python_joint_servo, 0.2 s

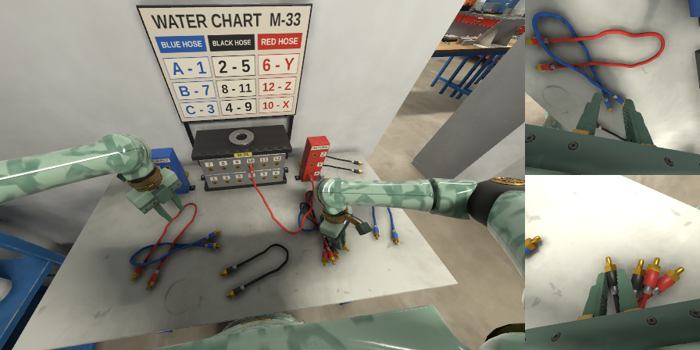R joints 66 49 -96 109 111 -116 -118, 315 -282 18, -33 -28 -90, -66 75 1, 15. L joints 88 51 -96 108 119 -91 132, 421 214 132, -12 -14 -98, 76 -65 0, 32. Torso joints 366. Base. Camera 134 -9 581, 66 -8 -75, -12 -99 0
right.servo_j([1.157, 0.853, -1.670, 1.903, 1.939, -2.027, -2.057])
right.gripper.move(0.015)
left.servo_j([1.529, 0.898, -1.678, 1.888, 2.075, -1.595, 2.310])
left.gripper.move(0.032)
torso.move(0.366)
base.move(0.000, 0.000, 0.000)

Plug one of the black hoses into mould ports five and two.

right.servo_j([1.204, 0.875, -1.673, 1.936, 2.006, -2.049, -2.002])
right.gripper.move(0.000)
left.servo_j([1.539, 0.899, -1.677, 1.891, 2.087, -1.604, 2.315])
